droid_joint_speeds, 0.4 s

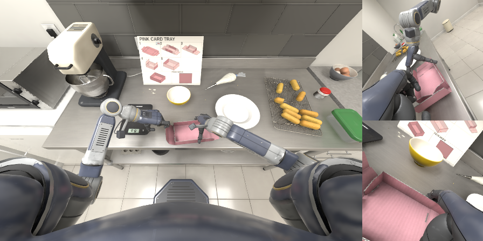R joints 60 46 -108 111 20 -65 59, 422 -97 26, -7 14 -99, 99 11 -5, 96, tips 27 -30 115, 22 107 120, 4 108 128, -17 140 103, -39 125 83. L joints 63 28 -69 105 73 -90 -59, 387 104 100, 2 -22 -98, -11 97 -22, 28, tips 16 -17 107, 16 -76 108, 6 -44 74, -10 -40 66, -22 -39 60. Torso joints 693. Base. Head 0 58. Camera 101 0 640, 53 0 -85, 0 -100 0

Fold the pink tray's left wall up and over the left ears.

[0.00, 0.00, 0.00, 0.00, 0.00, 0.00, 0.00, 0.00, 0.000, 0.000, 0.000, 0.000, 0.000, 0.000, 0.000, 0.000, 0.000, 0.000, 0.000, 0.000, 0.000, 0.000, 0.000, 0.22, -0.11, 0.07, -0.13, 0.21, -0.09, -0.33, 0.71, 0.000, 0.000, 0.000, 0.000, 0.000, 0.000, 0.000, 0.000, 0.000, 0.000, 0.000, 0.000, 0.000, 0.000, 0.000, 0.000, 0.000, 0.000, 0.000, 0.00, 0.00]
